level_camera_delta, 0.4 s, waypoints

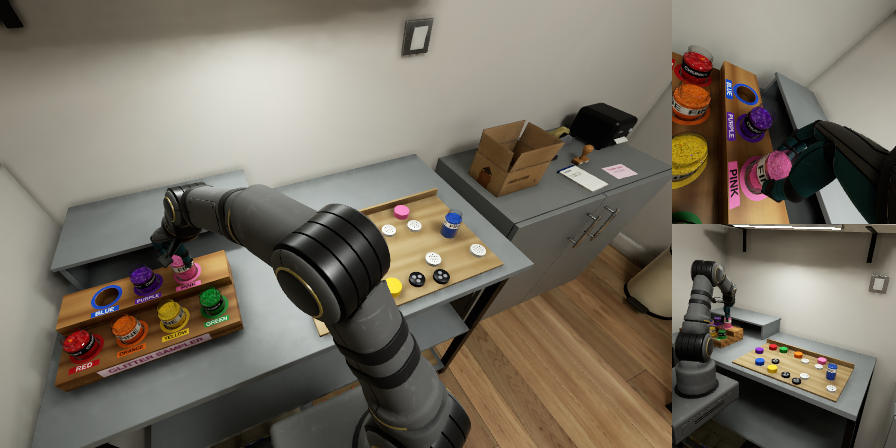R -332 514 404, 0 100 0, -90 0 44, 36, tips 12 15 104, 18 63 105, 3 64 105. Base. Camera 1485, 0 71 70, 100 0 0

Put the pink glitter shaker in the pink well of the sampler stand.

R500514500500500500485t502512498i499493499m501495499 B500500500
